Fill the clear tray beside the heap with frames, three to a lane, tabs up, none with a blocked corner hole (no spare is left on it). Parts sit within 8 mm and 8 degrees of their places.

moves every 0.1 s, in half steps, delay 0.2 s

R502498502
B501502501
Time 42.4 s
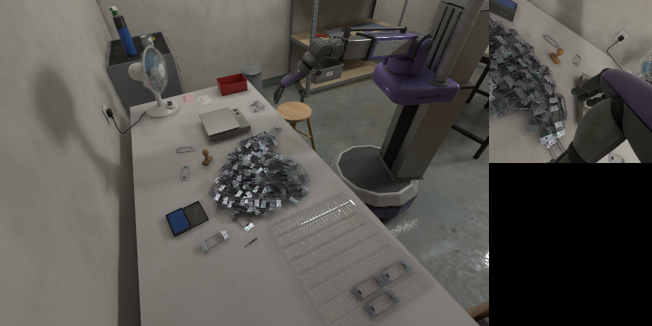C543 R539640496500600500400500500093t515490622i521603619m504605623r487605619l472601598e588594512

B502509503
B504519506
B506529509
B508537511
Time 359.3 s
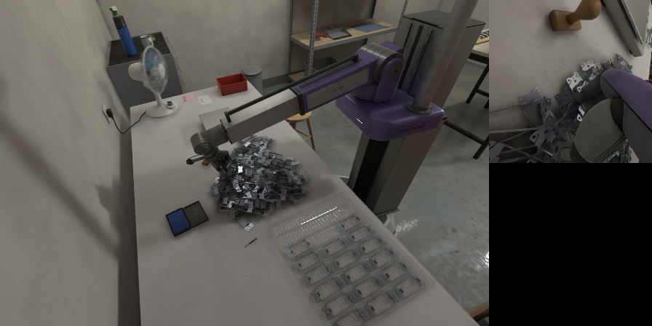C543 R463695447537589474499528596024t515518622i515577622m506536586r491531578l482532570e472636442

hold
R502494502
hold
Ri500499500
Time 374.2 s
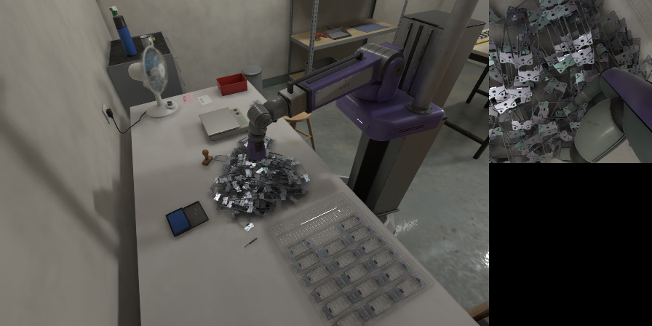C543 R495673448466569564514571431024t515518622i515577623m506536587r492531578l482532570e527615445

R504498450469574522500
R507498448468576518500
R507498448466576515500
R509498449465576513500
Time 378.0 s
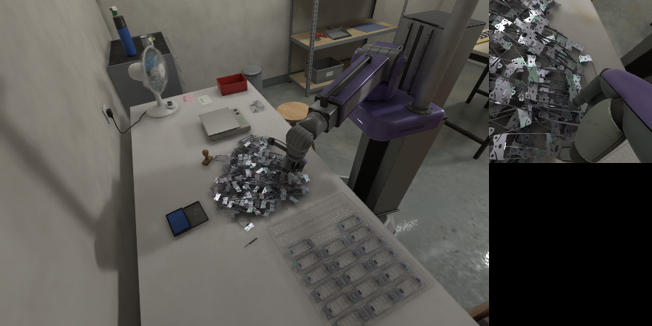C543 R523675419468593480542533584024t515518622i515577623m506536587r492531578l482532570e548617421

R377508570502500480500
R374508582502500480500
R381508589500500482500
R386508597500500482500
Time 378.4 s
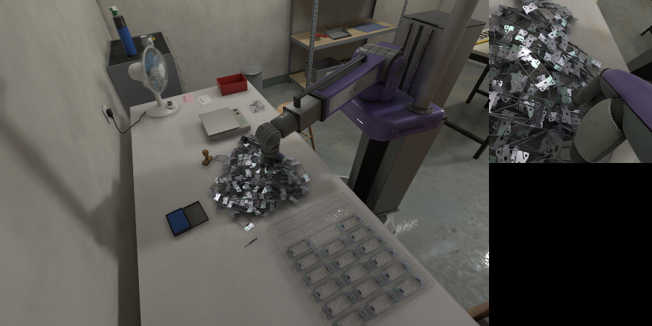C543 R502677431480596481546526585024t515518622i515577623m506536587r492531578l482532570e523619429

R392508606498500481500
R397508611495500483500
R407508613495500485500
R415506611495500485500
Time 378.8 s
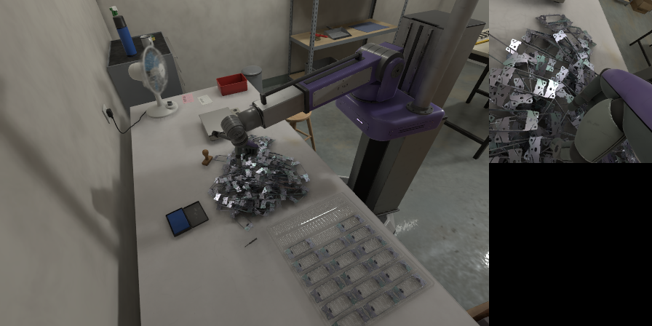C543 R481679450493597479549522584024t515518622i515577623m506536587r492531578l482532570e498621445

R438504591497500487500
R458502565498500491500
R480502535
hold
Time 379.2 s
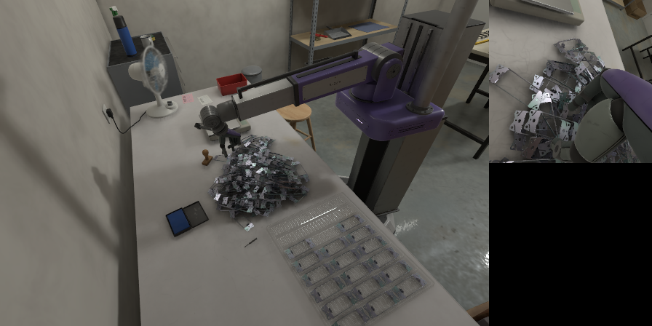C543 R469680466501597476551520584024t515518622i515577623m506536587r492531578l482532570e483622458

hold
hold
hold
hold
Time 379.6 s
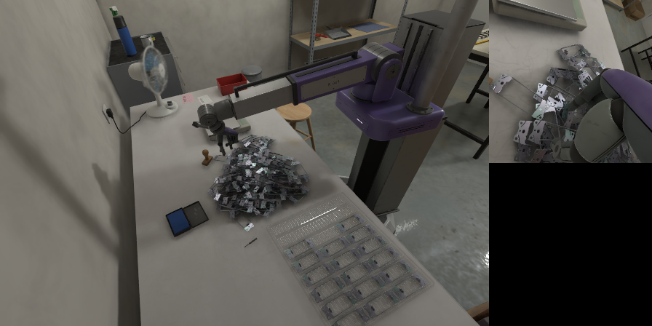C543 R467680469502597476551520584024t515518622i515577623m506536587r492531578l482532570e480623462

hold
R502496500
hold
hold
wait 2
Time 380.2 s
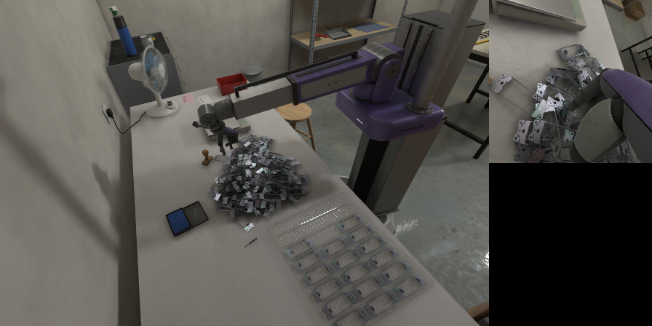C543 R467680469502597476551520584024t515518622i515577623m506536587r492531578l482532570e480622461

Rt500497501i500504500
Rt500489501i500513499
Rt500480501i500521497
Rt500477499i500521495
Rt500483498
hold
Ri501502499
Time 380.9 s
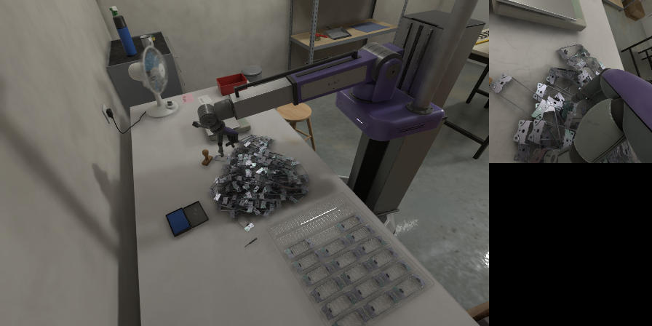C543 R467680469502597476551520584057t515496623i515599620m506536587r492531578l482532570e480622461

hold
Rt500503500i500498500
R498496502t500507500i500495501
R493494505502500500500t500509500i500492502
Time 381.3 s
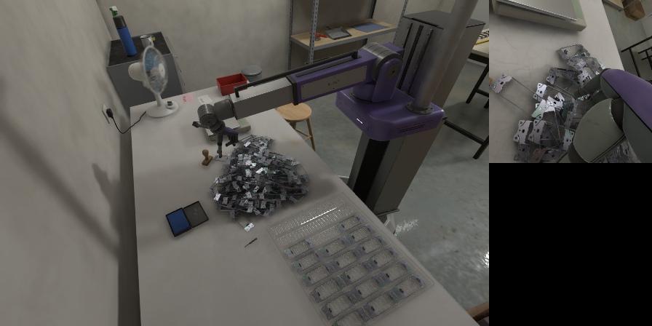C543 R467680469502597476551520584063t515491622i516602619m506536587r492531578l482532570e480622461

R486492507504500503500t500510500i500491503
R480492510507498504500t500510497i499491500
R475492511509498504500t500511489i500490493
R473496513512500502500t500510487i500489487
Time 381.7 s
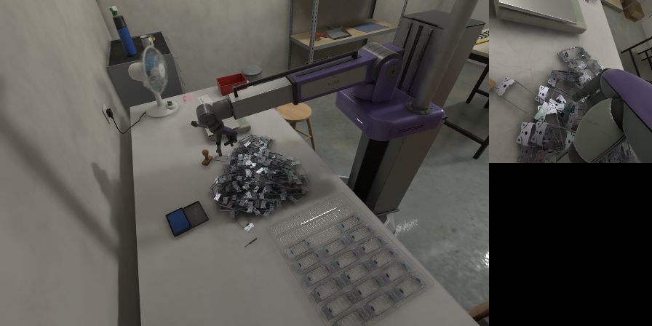C543 R465679470501598478550518584046t515503621i515592621m506536587r492531578l482532570e478622461

R475504513512500501500t501509488i501490485
R476510515512500501500t501506494i501496493
R480518516513498499500t501506496i501496495
R485522515511498498500t500502499i500499500m500500499
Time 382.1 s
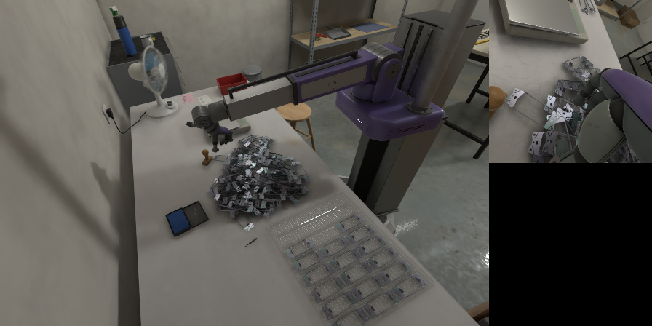C543 R460680472500599485550513586028t516515608i516580608m506536587r492531578l482532570e474623460

R491526514511498498500t500505499i501495498m500499497r500499498l501500498
R493526513511500498500t500501500i500499499m499500500r499500500l500500501
R495528513509500496500t500502500m500500501l501500500
R498530512509500496500t500499500r500500501l500500501
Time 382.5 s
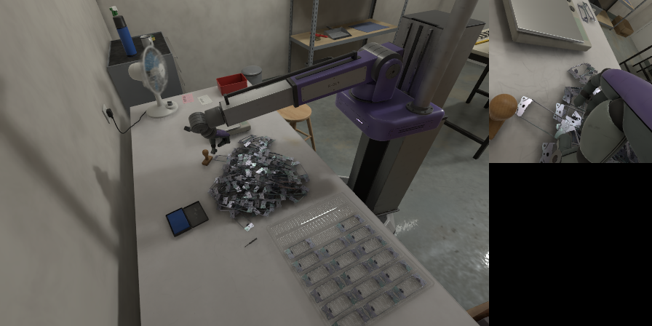C543 R457684475502600492549506587021t516520606i516577606m506536585r492531577l482532569e470628459

R499530512507498495500
R502530511507498497500
R504528511507500497500
R504526509507500497500
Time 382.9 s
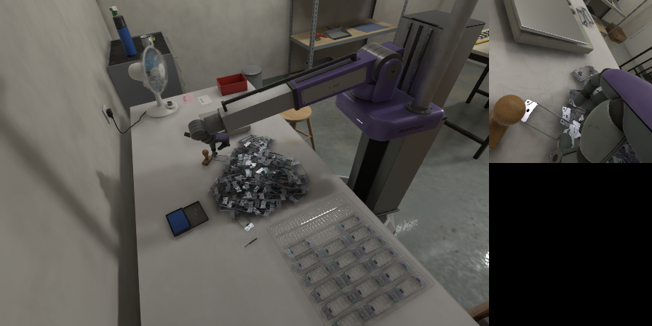C543 R457691478505600498549499587022t516520606i516577605m506536587r491531578l481532570e468636458

R503520507505500497500
R503514505
R501506504502500498500
R502500502
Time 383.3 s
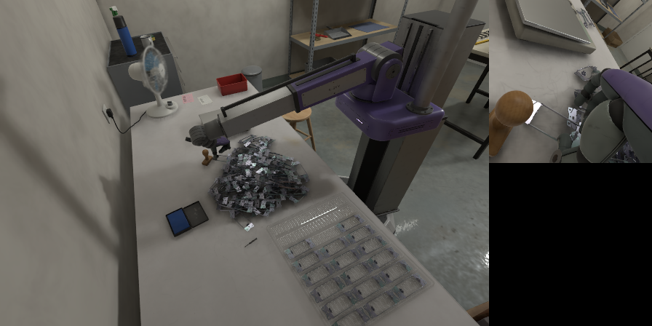C543 R457696479507600502549495587022t516519606i516577605m506536587r491531578l482532570e467641458

hold
hold
R504504501
R504514501
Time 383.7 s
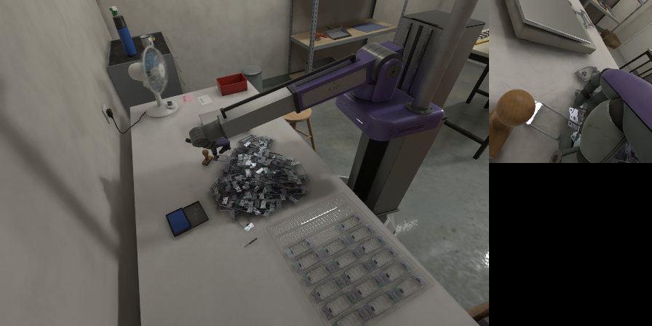C543 R457696479508600503549494587022t516519606i516577605m506536587r491531578l482532570e467642458

R508526500
R508532500
R508530500
R506522499
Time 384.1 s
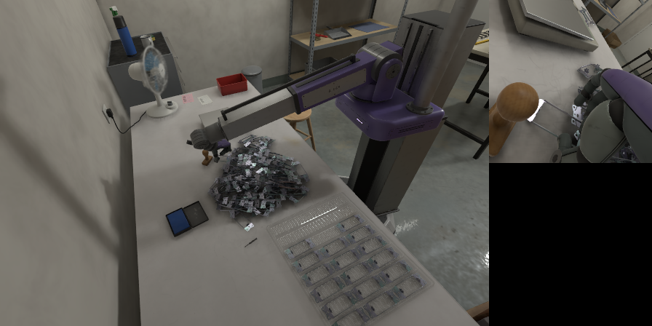C543 R458700479507600503549494587022t516519606i516577605m506536587r491531578l482532570e468645457

R504510501
hold
hold
R502498500
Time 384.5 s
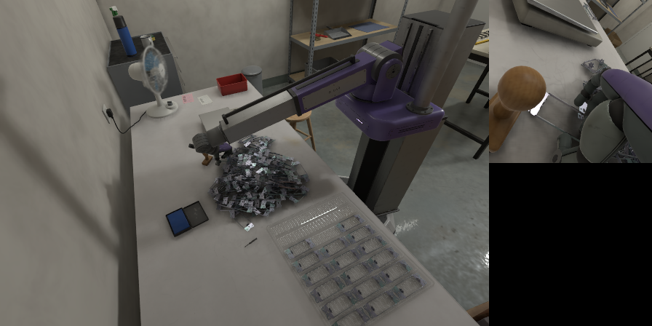C543 R459704479507600503549494587022t516519606i516577605m506536587r491531578l482532570e468648457

hold
hold
R502500502
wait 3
Rt500501499i500498500
Rt501504498i501495500
Rt501508498i501492500
Rt501510499i501490500
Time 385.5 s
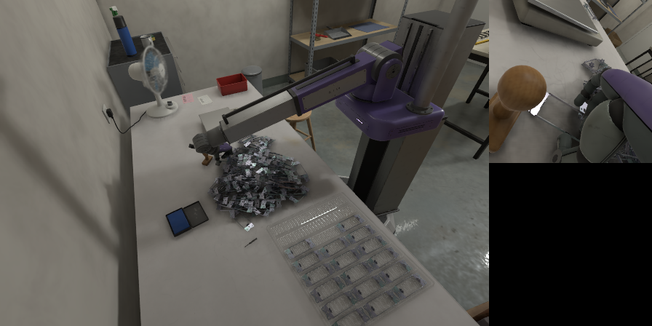C543 R459704479507600503549494587021t516520605i516576605m506536587r491531578l482532570e469648457

Rt500504500i500499500
Rt500501499i500498498m500500498r500500498l501500499
Rt500503498i501496497m500498496r500499496l502499497
Rt500504498i501493498m500498496r500499496l502499496
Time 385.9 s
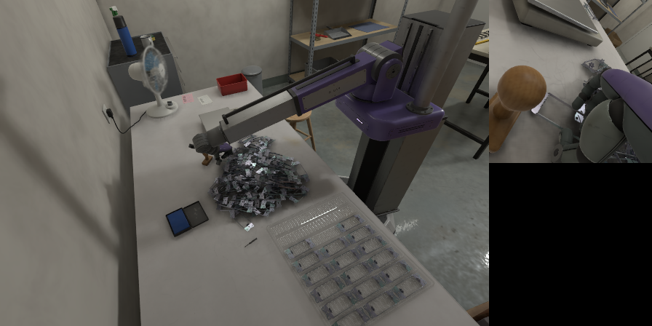C543 R459704479507600503549494587013t517526605i517572606m506536587r491531578l482532570e469648457

Rt500506498i501493498m500498496r500499496l502499496
Rt501507498i501492498m500498496r500499496l501499496
Rt501508497m500499496r500499496l501499496
Rt501509497i502491497m500499496r500499496l501500496
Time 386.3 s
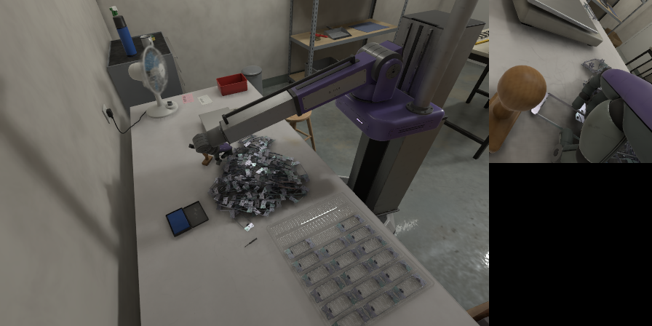C543 R459704479507600503549494587013t517525604i517571605m507534582r492530574l483531565e469648457

R500494500m500499496r500499496l501500497
R500484502t500509497m500499496r500499496l501500497
R498462502m500499496r500499496
R498434502m500499496r500499496l500501498
